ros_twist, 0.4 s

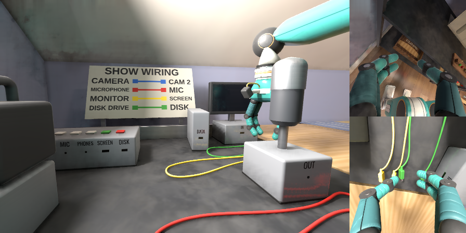R 493 -423 839, 2 -9 -100, 100 7 1, 37, tips 0 -28 145, 12 27 147, -12 27 147. L 237 236 547, 68 -18 -72, 23 -87 44, 40, tips 0 29 145, 12 -28 146, -12 -28 146. Base. Camera 178 -32 938, 93 -35 -12, -35 -94 0

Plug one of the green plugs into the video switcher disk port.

right_twist: {linear: {x: -0.036, y: -0.031, z: -0.009}, angular: {x: 0.03, y: 0.00, z: -0.01}}
right_gripper: {position: 0.042}
right_thumb: {thumb_x: 0.000, thumb_y: -0.002, thumb_z: 0.000}
right_index: {index_x: 0.000, index_y: 0.000, index_z: 0.000}
right_middle: {middle_x: 0.000, middle_y: 0.000, middle_z: 0.000}
left_twist: {linear: {x: 0.000, y: 0.000, z: 0.000}, angular: {x: 0.00, y: 0.00, z: 0.00}}
left_gripper: {position: 0.040}
left_thumb: {thumb_x: 0.000, thumb_y: 0.000, thumb_z: 0.000}
left_index: {index_x: 0.000, index_y: 0.000, index_z: 0.000}
left_middle: {middle_x: 0.000, middle_y: 0.000, middle_z: 0.000}
cmd_vel: {linear: {x: 0.000, y: 0.000}, angular: {z: 0.000}}
